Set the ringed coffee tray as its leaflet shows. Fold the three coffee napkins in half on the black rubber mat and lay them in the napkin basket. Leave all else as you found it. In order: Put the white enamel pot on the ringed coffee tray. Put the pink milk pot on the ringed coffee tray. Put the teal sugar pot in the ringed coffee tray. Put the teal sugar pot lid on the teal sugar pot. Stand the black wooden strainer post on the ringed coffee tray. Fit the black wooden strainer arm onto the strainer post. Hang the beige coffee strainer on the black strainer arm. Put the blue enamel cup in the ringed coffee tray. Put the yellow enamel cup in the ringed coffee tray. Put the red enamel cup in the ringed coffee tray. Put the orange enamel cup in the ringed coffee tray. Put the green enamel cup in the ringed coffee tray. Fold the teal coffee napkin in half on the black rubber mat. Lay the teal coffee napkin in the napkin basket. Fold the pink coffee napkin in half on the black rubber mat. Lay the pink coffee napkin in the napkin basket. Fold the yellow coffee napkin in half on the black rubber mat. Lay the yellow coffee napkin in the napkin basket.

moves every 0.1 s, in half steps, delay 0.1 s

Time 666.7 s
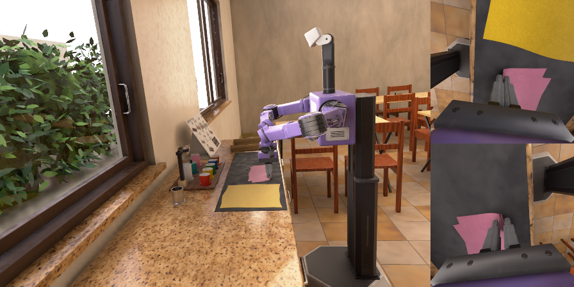C514 R562637649500600500598500483038e584573730 L554637602500600500401500517028e585561527

R511498499 L511496499
R507492498 L507490498
R504486498e500500500 L504484498500500500510
R503478500 L503480500
R503476500 L502476501
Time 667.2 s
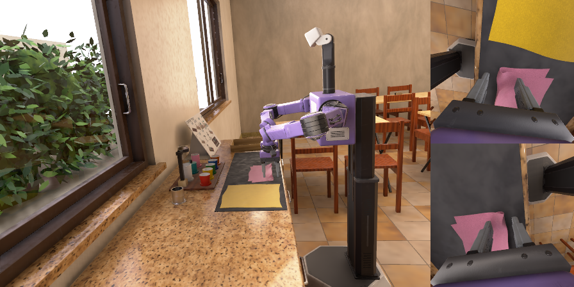C514 R564635649500600500598500483042e583572730 L555635601500600500401500517056e587560526

R500476500 L500478500
R500482500 L500480500
R499488502
R500496500
hold
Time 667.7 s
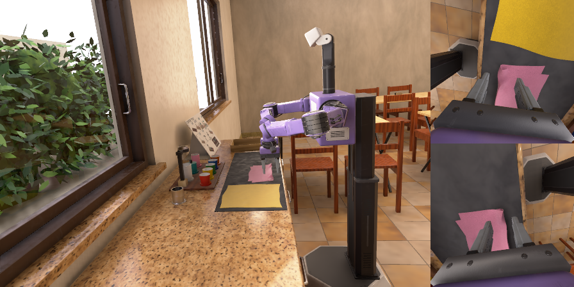C514 R564631649500600500598500483042e583570730 L556631602500600500401500517056e587559525

R500500500
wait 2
R500504500 L500504500
R502510501 L500508500
R503518500500500503500 L502518501e498510499
R504524501 L503524503500500503500e496514505
R504526501500500503500 L503526503e497514500
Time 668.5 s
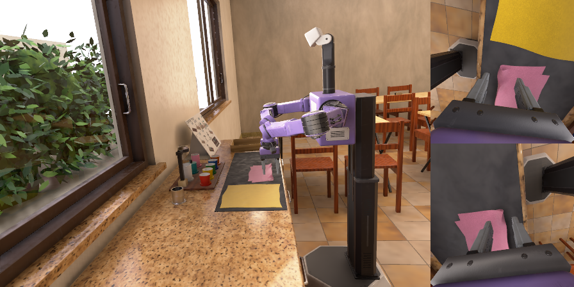C514 R564633649499600500598501483042e583571730 L556633602500600500401500517056e587560526

R503524503500500503500 L502524501
R502518501 L500518500
R502514501 L500512500
Re502512501 L502506501
hold
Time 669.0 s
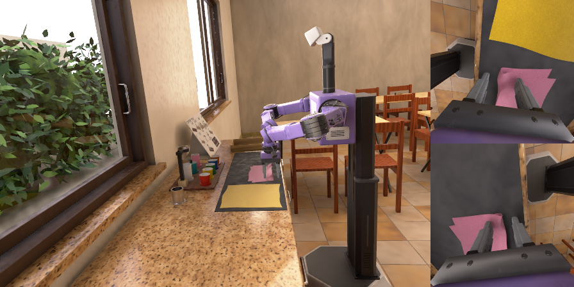C514 R565637649498600500598502483042e584573731 L556637602499600500401499517056e586562526

L500500500499500502500
hold
hold
hold
R500504500 L502502501
R500508500 L502506501
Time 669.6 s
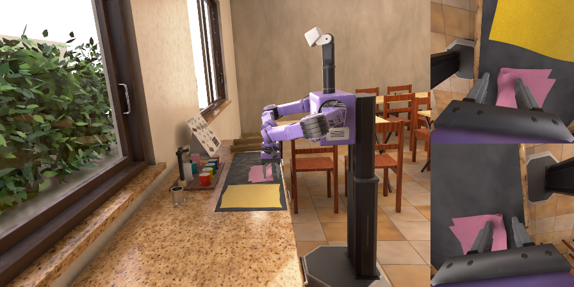C514 R565637649498600500598502483042e584574731 L556637602498600500401498517056e586562526

R500508500 L500508500
R500506500 L500506500
R500506500 L500504500
L500504500
R500506500
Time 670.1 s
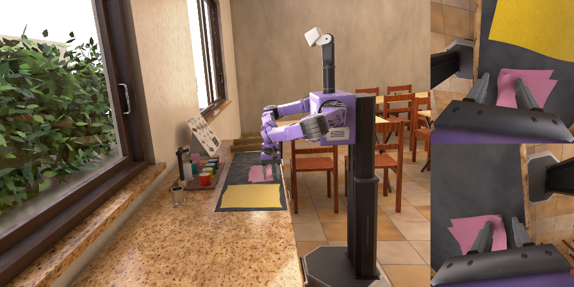C514 R565638649498600500598502483042e584575731 L556639602498600500401498517056e586562526

R500506500500500500500
hold
hold
hold
R494504500
R487504500500500497495 L497504500501500498492
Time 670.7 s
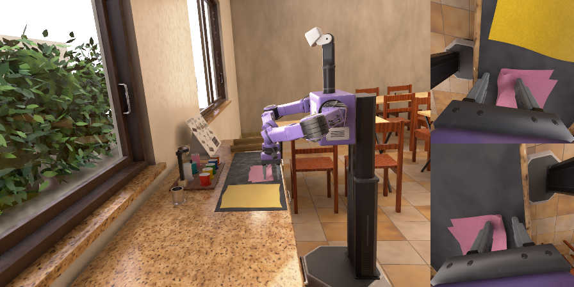C514 R565639649497600501598503483042e584575730 L556639602497600500401498517056e586562526

R482504500 L496504499
R480504502500500500495 L494504498501500498492
R477504502
R477504502500500500495 L495504496498500499492
R479504500
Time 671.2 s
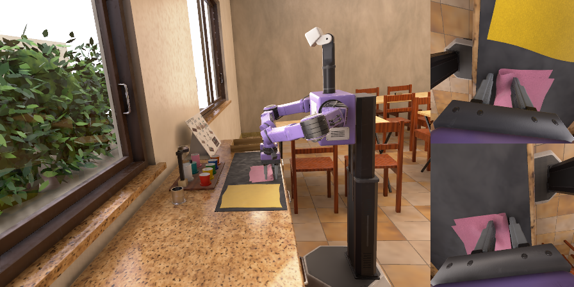C514 R561638649497600501598503483027e583574729 L555639602497600500401497517032e586562526

R479504500500500500493 L495504496498500499492
R477504502 L494504495
R479504500500500500496 L494504495501500498490
R483504501 L495504496501500498490
hold
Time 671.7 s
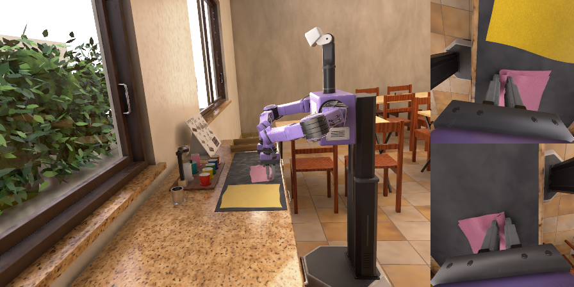C514 R557638649498600501598503483016e583574728 L555638601498600500402498517015e586562526

hold
hold
hold
R492504501500500500492 L490504499500500500493
R487502502500500500492 L487504500500500500493
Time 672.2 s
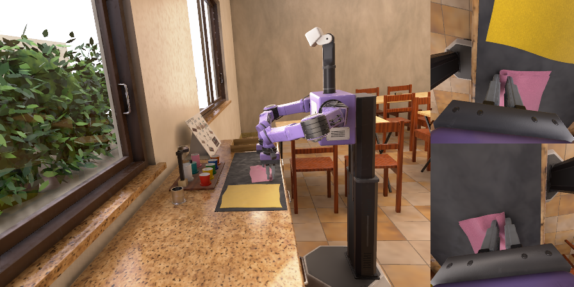C514 R557638649498600501598502483011e583574728 L555638601498600500402498517012e586562526

R487502502500500500494 L487504500500500500494
R490502502500500500494 L492504501500500500494
R494502500500500500495 L497510500500500500500
R497502500
hold
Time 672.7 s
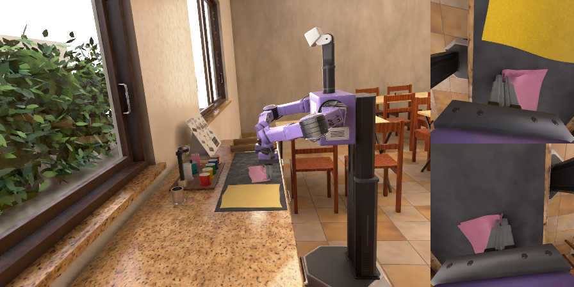C514 R555638650498600501598502483003e583574728 L553638602497600500402497517005e586562526

L501508498500500500490
hold
L503508497500500497500
hold
hold
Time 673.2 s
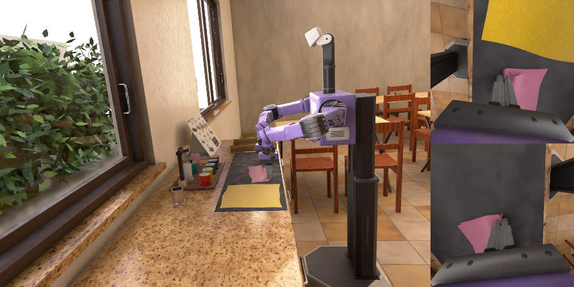C514 R555638650498600501598502483003e583574728 L553638602497600500402497518003e586562526

hold
R497494500 L498498496
R494482500500498500500 L495488496500498497500
R490460502498496499500e499482504 L487464500500496497500
R487440502498494499500e497470503 L482442503498494499500
R485420505e497462503 L474420506498494499500
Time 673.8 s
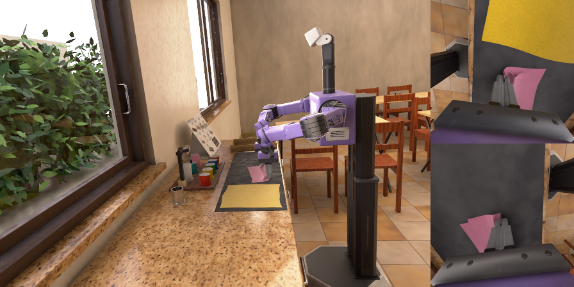C514 R554634650498600500599502484002e583571729 L552634601499600501401499516003e586560526

R479410509500496497500e496450499 L465412510498496496500
R474408512500502497500 L452412517498502496500
R467416517500506497500e500452500 L442418524500506497500
R463426521501514498500e502460501 L431426531500512500500
R462436526501518498500 L426436537500518500500
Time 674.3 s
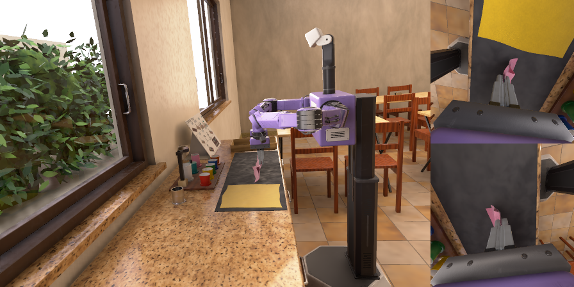C514 R548614652499600500599500484002e583560729 L542615605501600500401501516003e580552532

R461442530500522500500 L421444540500522500500e452476559
R460446532500524500500 L420448542500524500500e454486560
R457450532500526500500 L418450543502526501500
R458454530500526500500 L418454543502526501500
R463458528500524500500 L422458542500524503500
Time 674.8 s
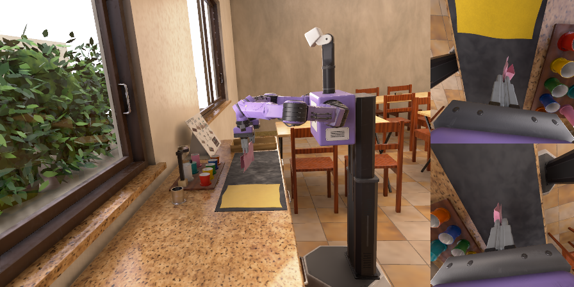C514 R539601659500600500594500466002e584552730 L523602614502600500406502534003e569548547

R464462527500522500500 L428462538500522503500
R471466522500518500500 L439468532500518503500
R477474517500514500500 L452476525499516502500e480500548
R484482513500510500500 L467484517499510502500
R491488508500508500500 L479490509500506500500
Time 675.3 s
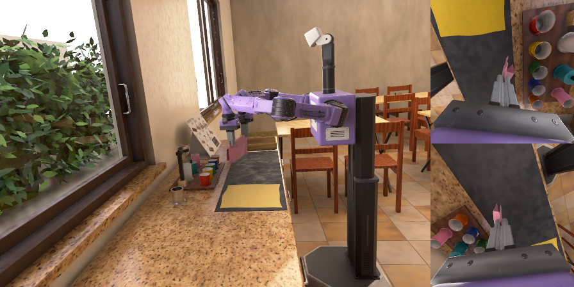C514 R532594664500600500588500452002e584547729 L509594622501600499412501548003e563546560

R495494503 L489496504502504501500
hold
hold
hold
hold
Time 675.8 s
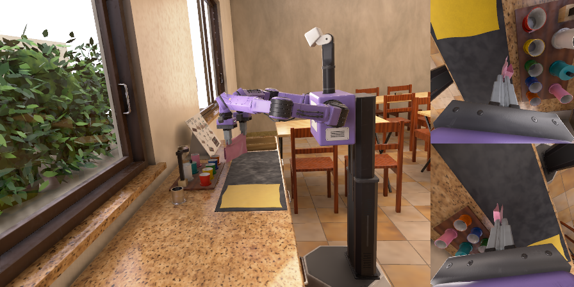C514 R531592665500600499586500450002e584547729 L507593623501600500413501550003e563546561

hold
hold
hold
hold
hold
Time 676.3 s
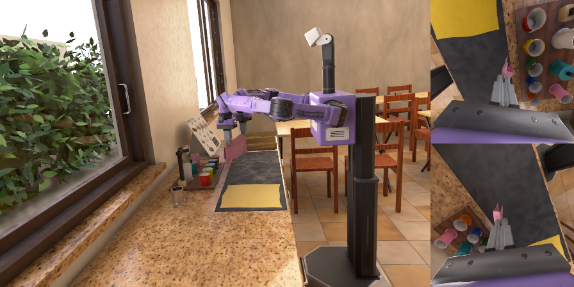C514 R531592665500600499587500450002e584547729 L507594623501600500413501550003e563546561

hold
hold
hold
B500500499
B500500494
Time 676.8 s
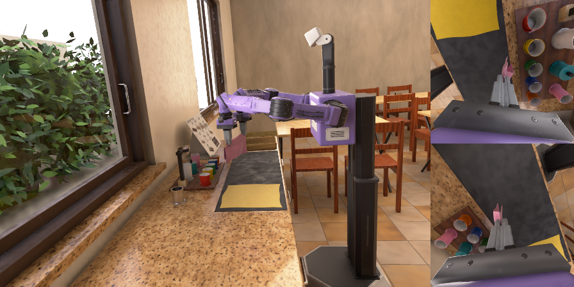C514 R531593665500600499587500450002e585547729 L507594623501600500413501550003e563546561

B500500484
B500500473
R500500506 L500498506 B500500464
B500500455
R502500504 B500500447
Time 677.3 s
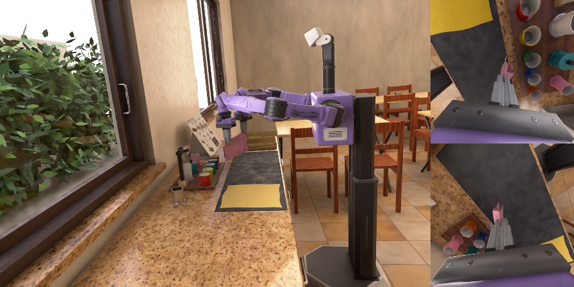C514 R533593676500600500582500442002e594547737 L506594636501600500418501557003e555546572

R503500503 B500500440
L502500501 B500500434
B500500429
B500500424
B500500421
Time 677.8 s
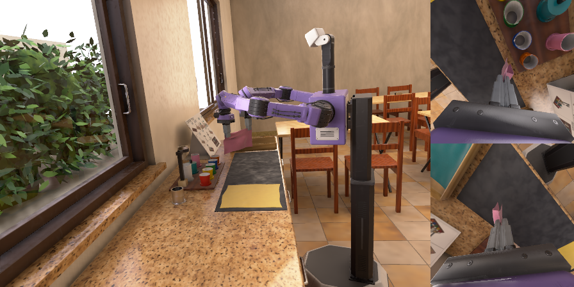C514 R546593705500600499565500424002e620547750 L509594673501600500434501575003e540546600

B500500419
R502498501 B500500419
L500498500 B500500420
B500500422
B500500425
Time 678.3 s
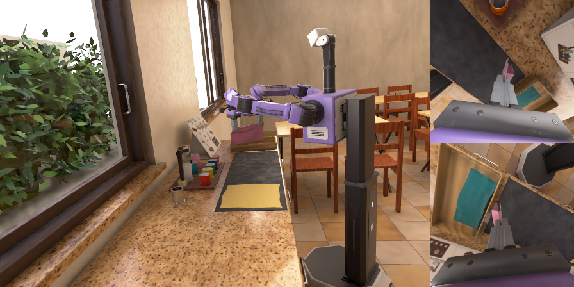C514 R570593736500600499540500408002e654547756 L525594717501600499460501592003e533546637

B500500430
R501500498 B500500436
B500500443
R500500497 L498500496 B500500450
B500500458
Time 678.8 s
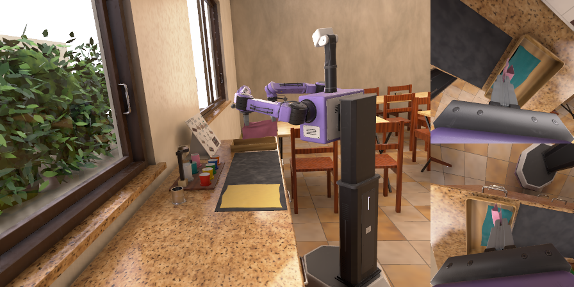C514 R595593755499600499516500401002e681547754 L548593747500600499484501599003e536546666

B500500467
R498500499 B500500477
L497500497 B500500487
R497500497
hold
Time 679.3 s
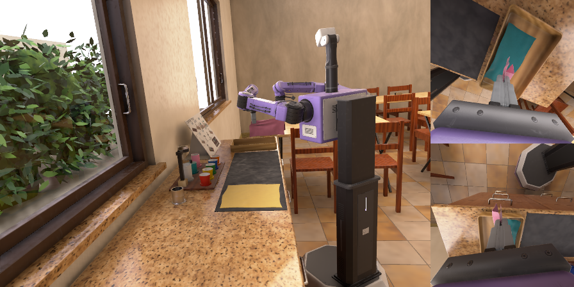C514 R606593760499600500507500400002e689547751 L558593756500600499493501600003e538546675

hold
hold
L500500500
hold
hold
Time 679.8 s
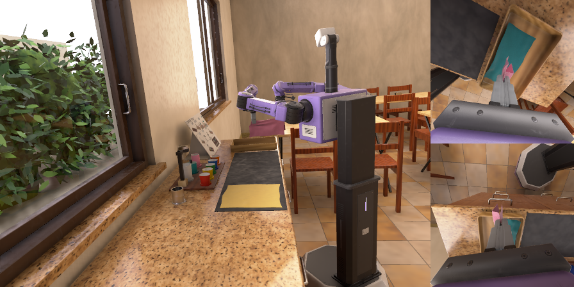C514 R606593760500600500507500400002e689547751 L558594756500600499493501600003e538546675

hold
hold
hold
R500500500
R496500505503502500500 L496500507503502500500
R489502509507504501500 L489500517507504501500
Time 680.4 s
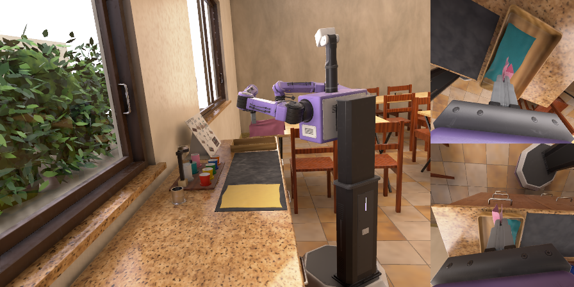C514 R606593760500600500507500400002e689547751 L557594756500600499493501600003e538546675

R476502519514508499500 L476502532513508500500
R463504528520510498500 L463504547520510498500
R451506539525514498500 L451504561527514499500
R444508544531516498500e437502475 L443506573533516499500e496534505
R440506546533518499500 L441504578534518500500e501536508
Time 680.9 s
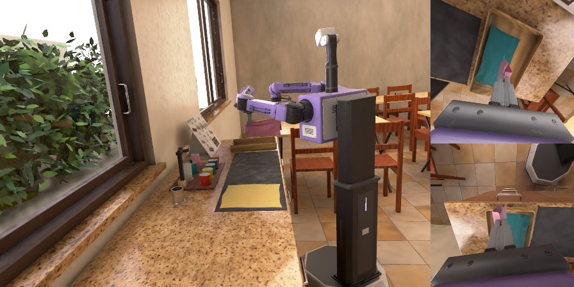C514 R597594767502599516498516401002e679546748 L549594767502599515502485599003e537550676

R440508546535518499500 L441506578535516499500e501536508
R441514547534518500500 L442510577534516500500e505532512
R447524544533516499500 L446520572534516500500e505534515
R457540535524512500500 L456538557527512502500
R472554523518508500500 L469552539520508501500
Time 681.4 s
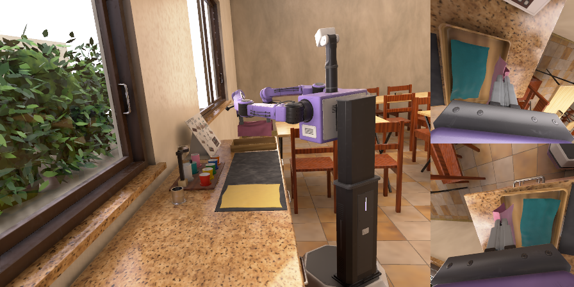C514 R584598777507592538486538409002e663549739 L537598784507593537514462592003e539558680

R485558514 L485556521
R495550506 L495548509
R502536501 L500534500
R501524498 L501522498
hold
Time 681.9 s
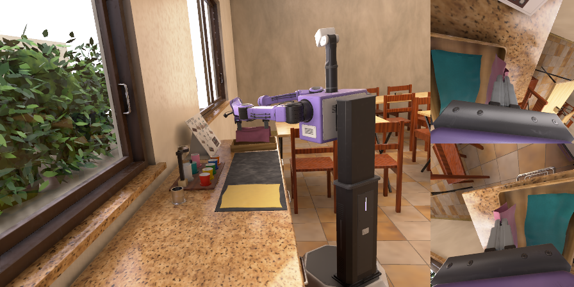C514 R582608778507591542485542411002e661553738 L535608786507591542515458589003e539563680

hold
hold
L500500500
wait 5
R501504496 L500504497
R501510493497500500500 L498510493497500500500
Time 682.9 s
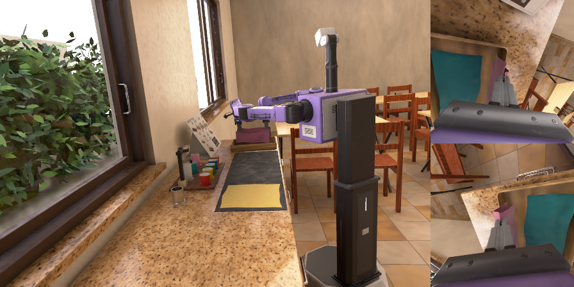C514 R582609778507591542485542411002e661554738 L535609786507591541515458589003e539563680

R499522486494500500500 L496522486494500500500
R498532480492500501500e502522504 L496530480493500502500
R496540471489500501500 L495540472490500502500
R497544463486500501500 L494544464486500504500e490516487
R497546458485500503500 L492546457483500504500
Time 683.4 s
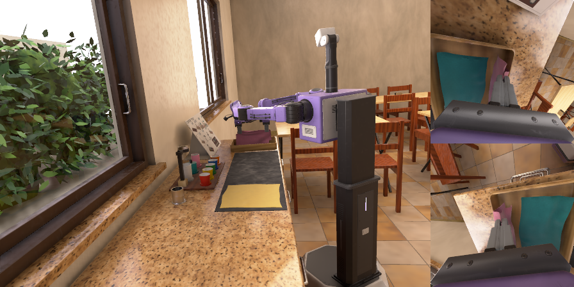C514 R582615774506593536485537408002e661558739 L534615782506593537515463592003e537565678

R495544454482500503500 L492544454482500503500
R494542455482502503500 L492542454482500503500
R493542452482500503500 L492542454482502503500
R493542452482500503500 L491542453480500504500
R492540451479500503500 L490540450479500503500
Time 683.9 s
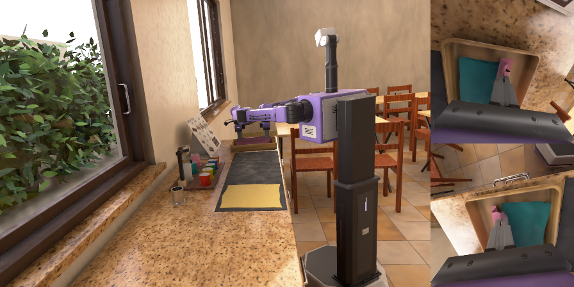C514 R580626764504597524484524404002e661562739 L532625772504597524516476596003e535567675

R492536451478500505500 L492536451478500505500
R494532455478500505500 L492532454478500505500
R495524459479500503500 L493526459479500503500
R496518468482500503500e496524499 L495520466482500503500
R497512476486500501500 L494514476485500503500e506508505
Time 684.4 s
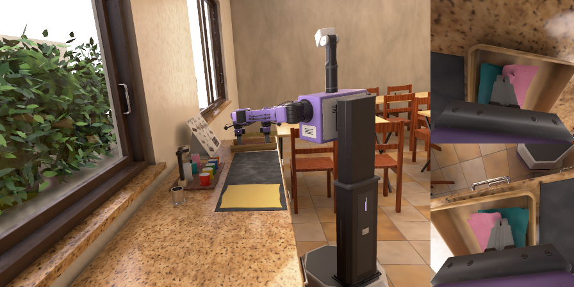C514 R579633753501600507483508402002e660567739 L531633762502600508516492598003e535567674

R499508483490500502500 L496508483
R499504492 L497504492493500502500
L500502497
L500500500
hold
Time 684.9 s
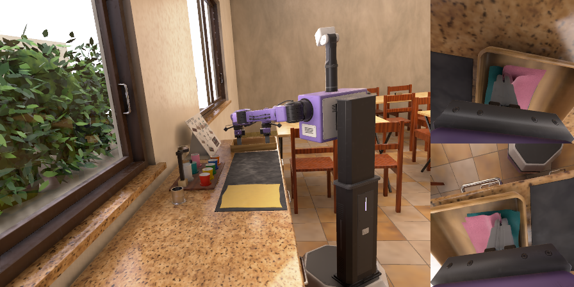C514 R578635751500600502483502401002e661568739 L530635759501600502517498599003e535568675

hold
R502500504498500499516 L500500503500500500516
R503500505498500499534 L500500506500500500534
R503500508 L503500508
R502498507 L503498508
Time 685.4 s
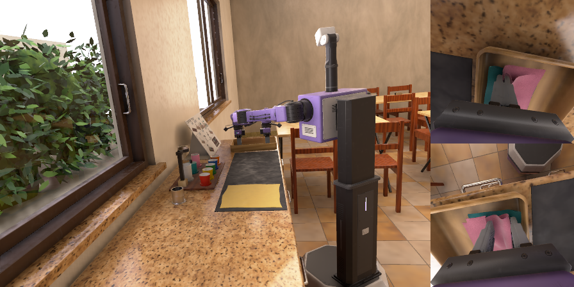C514 R578635751500600501483501401036e661568739 L530635760501600502517498599003e536568676

R500490506 L502492504
R500482503 L502482501
R500470500 L500472500
R500464500 L500462500
R500462500 L500460500
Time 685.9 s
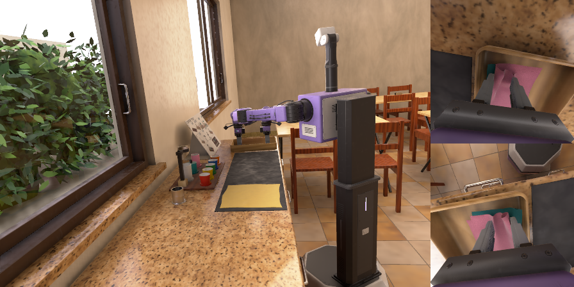C514 R578630752500600501483501401036e661566739 L530630760500600502516498599037e536566676

R500466500e499488502 L501466498
R500478500 L500478500
L500490500
hold
hold
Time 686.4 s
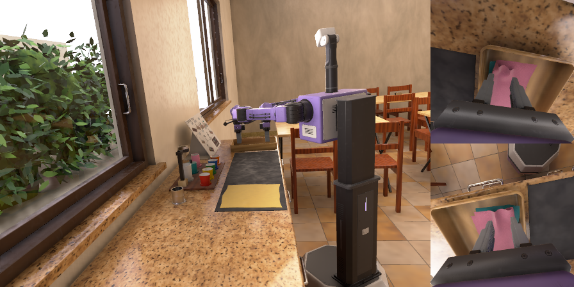C514 R578625752500600501483501401036e661564739 L530625760500600501517498599037e536565676

R501500498
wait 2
R504492498 L504494498
R508484497 L510484495
R519472493500496500500 L520472486499498502500
R534466487499494502500 L535464477499494502500
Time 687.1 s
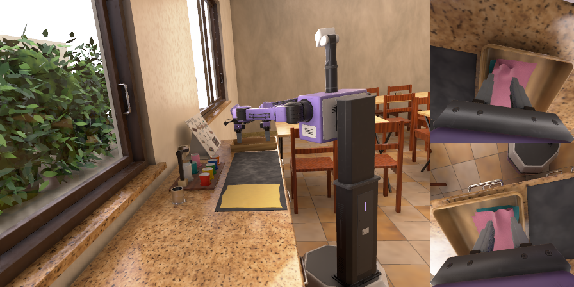C514 R580623752500600501484501401036e663562741 L532623760500600501516499599037e535563675

R555468481497490500500e561484539 L552468463497490500500
R570478476498488499530 L566478454498488499530
R573490473498488499500 L571490450498488499500e479488463
R567496473500488500500 L566496454498488499500e483494470
R556500477498490499500 L555500460498490499500e488498480
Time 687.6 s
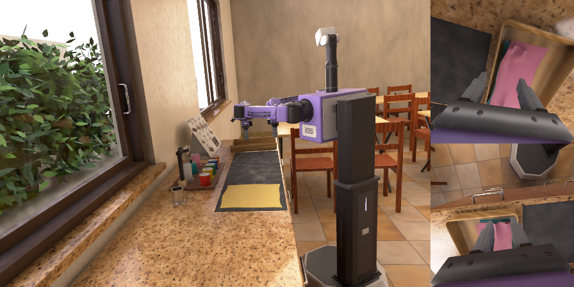C514 R594619746499600501492501400036e678559749 L545619750500600501508499600067e530559667

R546500484498492499500 L544500470498492499500
R532500490498494499500 L531502479498494499500
R519502493 L520502486
R510500495
L504500495
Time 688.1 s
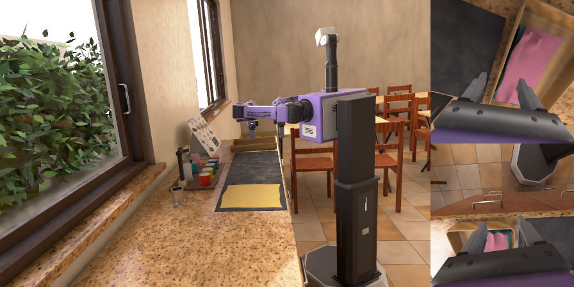C514 R601619744500600500497500400066e684558752 L552619745500600501504499600067e529558665

hold
hold
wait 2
B500500503
B500500510
R500500500 B500500518
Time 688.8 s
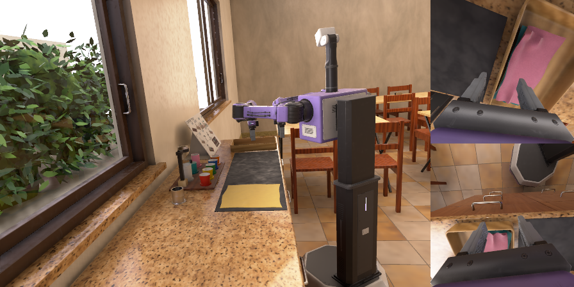C514 R600619744500600500497500400066e683558752 L552619745500600500503500600067e529558663

B500500526
R498500499 B500500532
L498500499500498500500 B500500539
R498500499 L498500499 B500500545
B500500551
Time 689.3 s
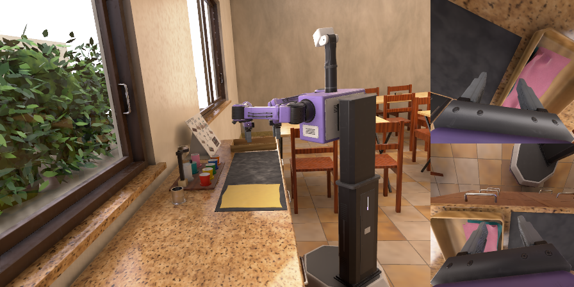C514 R589619736500600500509500400066e669558755 L540619732500600500491500600067e527558646

B500500557
R500500497500498500500 B500500562
L500500497 B500500567
B500500571
L500498497 B500500575
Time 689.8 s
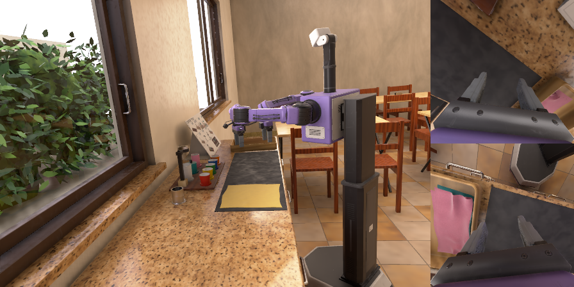C514 R569619718500600500532500405066e641558754 L523619702500600500468500595067e530558615

B500500578
B500500581
B500500582
B500500583
R500498500 B500500584
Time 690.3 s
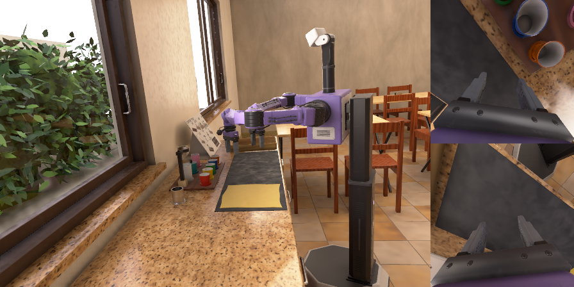C514 R550619688500600500559500419066e609558744 L511619659500600500441500581067e544558577

B500500585
B500500584
R501500498 B500500583
B500500581
B500500578
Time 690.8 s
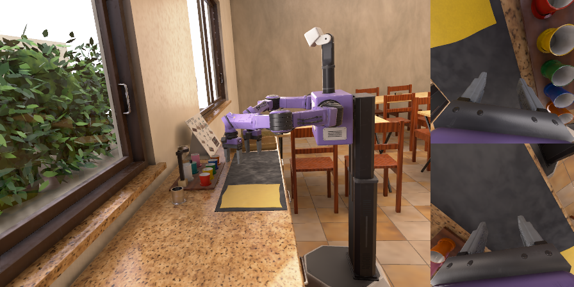C514 R541619652500600500581500441066e579558723 L513619613500600500419500559067e569558545

B500500574
B500500570
B500500566
B500500562
B500500557
